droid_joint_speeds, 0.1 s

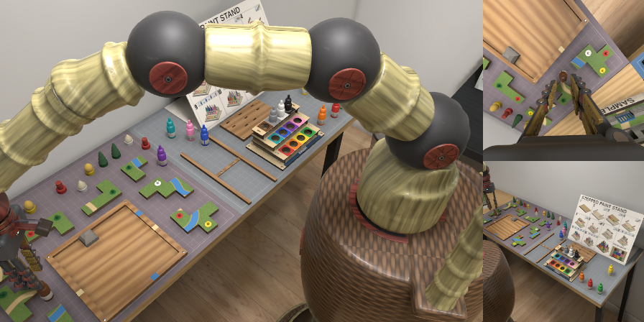R joints -17 50 23 55 0 51 2, 750 220 905, 0 0 -100, -25 97 0, 31. Torso joints 317. Base. Camera 229 581 1722, 14 -68 -72, -98 -20 0

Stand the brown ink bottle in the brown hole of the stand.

[0.00, 0.06, 0.02, -0.02, 0.00, -0.05, 0.00, 0.77, 0.000, 0.000, 0.000, 0.00]
